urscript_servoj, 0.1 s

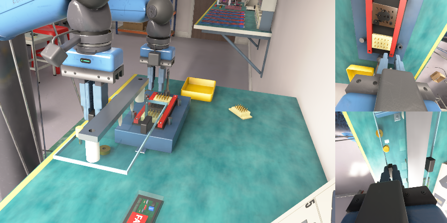R joints 8 -16 127 0 -111 -99, 321 -249 162, 0 0 -100, 100 3 0, 11. L joints -20 -15 111 0 -96 -68, 328 124 77, 0 0 -100, -100 -3 0, 21. Torso joints 822. Base. Camera 565 -693 425, -21 87 -45, 96 26 6
servoj([0.1345, -0.2862, 2.2223, -0.0043, -1.9356, -1.7332]) # right
rq_move(224) # right
servoj([-0.3514, -0.2565, 1.9291, 0.0017, -1.6693, -1.1894]) # left
rq_move(199) # left
set_torso([0.822])
set_base([0.000, 0.000, 0.0000])

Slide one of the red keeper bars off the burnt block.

servoj([0.1345, -0.2898, 2.2293, -0.0031, -1.9324, -1.7325]) # right
rq_move(255) # right
servoj([-0.3480, -0.2575, 1.8881, 0.0018, -1.6265, -1.1929]) # left
set_base([0.000, 0.000, -0.0001])
